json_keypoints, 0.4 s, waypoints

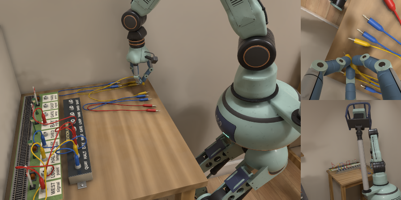R 305 -222 52, -8 0 -100, 100 -5 -8, 6, tips 0 -9 145, 10 5 145, -11 5 144. Base. Camera 557 744 612, -24 -80 -55, -96 29 0
{"arm": {"points": [315.0, -222.0, 171.6, 292.3, -221.0, 53.1, 318.0, -222.2, 51.0], "thumb": [0.0, -8.9, 144.9], "index": [10.4, 5.0, 144.5], "middle": [-11.1, 5.5, 144.3]}, "base": [0.0, 0.0, 0.000]}

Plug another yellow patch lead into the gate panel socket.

{"arm": {"points": [351.5, -175.2, 191.7, 350.8, -174.1, 71.3, 370.5, -177.0, 72.8], "thumb": [0.0, -7.9, 144.9], "index": [-3.5, 2.0, 136.8], "middle": [2.8, 2.3, 136.5]}, "base": [0.3, -0.5, 0.000]}
